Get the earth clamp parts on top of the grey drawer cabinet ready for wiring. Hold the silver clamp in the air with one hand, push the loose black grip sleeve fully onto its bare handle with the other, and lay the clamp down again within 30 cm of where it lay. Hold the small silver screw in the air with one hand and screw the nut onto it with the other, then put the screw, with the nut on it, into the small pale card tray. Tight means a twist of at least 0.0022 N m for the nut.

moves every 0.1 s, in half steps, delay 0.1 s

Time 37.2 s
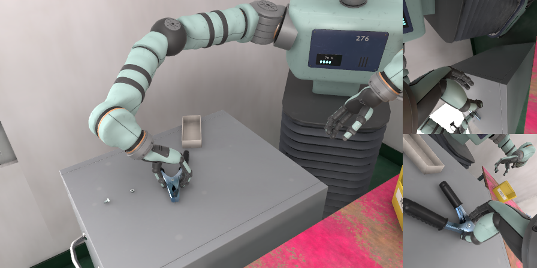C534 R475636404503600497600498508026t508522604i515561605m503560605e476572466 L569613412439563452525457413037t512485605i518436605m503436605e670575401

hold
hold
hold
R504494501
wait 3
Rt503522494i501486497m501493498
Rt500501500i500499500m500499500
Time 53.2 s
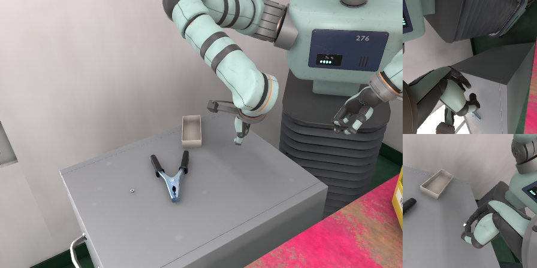C534 R516625425481598494521510597000t515531590i516544591m505533555e487550460 L569613412439562452524457413008t514475590i515446592m505463562e670575401

R529508513504462501500
R524516513504464501500
R515522507506464503500
R510528504506462503500
R506532503506462503500
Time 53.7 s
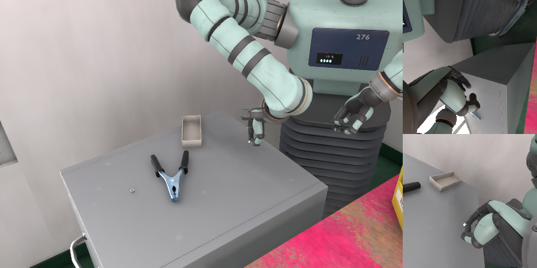C534 R524629428481598493485504599000t515531590i516544591m505533555e495549453 L569613412438563452524457413008t514475590i515446592m505463562e670574401

R501534504504466501500
R500530503503472503500
R500524503501480501500
R500516503500490500500
R500510503
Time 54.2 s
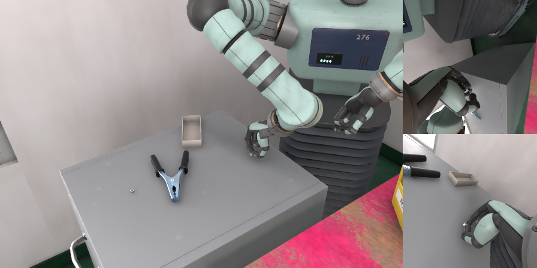C534 R524638428482598491457500590000t515531590i516544591m505533555e500552448 L569613412438562452524457413008t514475590i515446592m505463562e670574401

R500504500500500500500
hold
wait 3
R500498503
R497498503
hold
